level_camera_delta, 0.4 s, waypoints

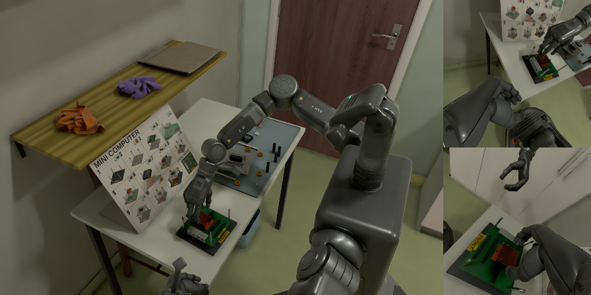R -68 907 753, 0 100 -1, -53 0 -85, 56, tips 15 11 124, 24 82 125, 6 82 126, -10 40 66, -21 39 59. L -60 896 488, 69 62 37, 68 -37 -63, 20, tips 15 -29 124, 21 -64 125, 4 -64 125, -12 -65 122, -27 -67 109. Base. Camera 990, 0 64 77, 100 0 0

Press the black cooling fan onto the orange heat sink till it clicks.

R500430499500500500501t499500500i500500500m500500500r500500500l500500500 L500500500500500500499t500500500i500500501m500500500r500499500l500500500 B500500500
